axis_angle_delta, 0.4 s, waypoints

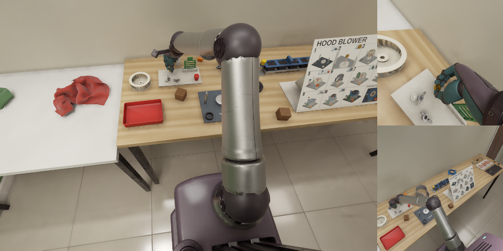R 730 149 40, 0 0 -100, 95 31 0, 12, tips 15 32 124, 25 58 126, 6 60 126, -10 40 59, -21 40 54. Base. Camera 11 146 646, 51 -7 -86, -13 -99 0

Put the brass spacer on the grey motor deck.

position: 0.0 0.0 0.7; rotation: -0.31 0.91 -0.26 0.1; gripper: 0.0; thumb: 0.2 1.0 -0.3; index: -0.1 -0.6 -0.2; middle: 0.0 -0.6 -0.2; ring: 0.0 0.1 -0.2; little: 0.0 0.1 -0.2
base: 0.0 0.0 0.0
